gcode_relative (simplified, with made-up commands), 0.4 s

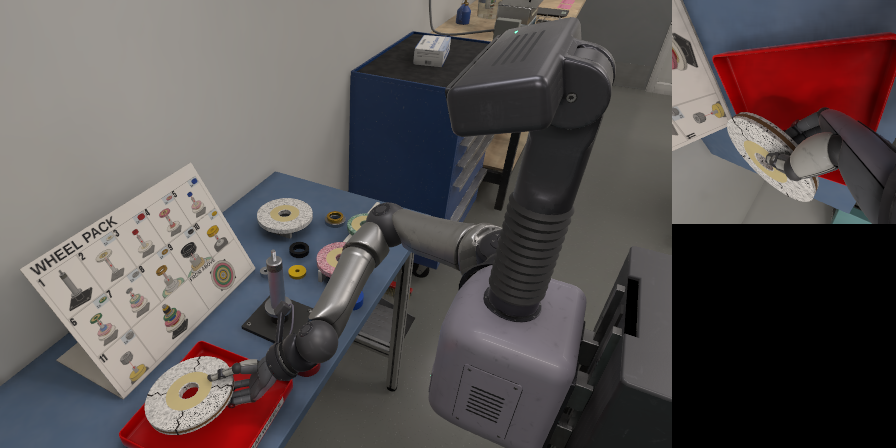R 476 125 85, 80 60 6, 5 3 -100, 7, tips 14 30 104, 16 51 105, 3 50 105, -10 49 102. Base. Camera 41 487 806, 38 -71 -59, -88 -47 0

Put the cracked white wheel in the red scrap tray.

G91 G1 X0.5 Y2.6 Z-21.2 A-10.1 B12.8 C-0.3 S0.0
M100 (index) -0.2 -0.4 -1.1
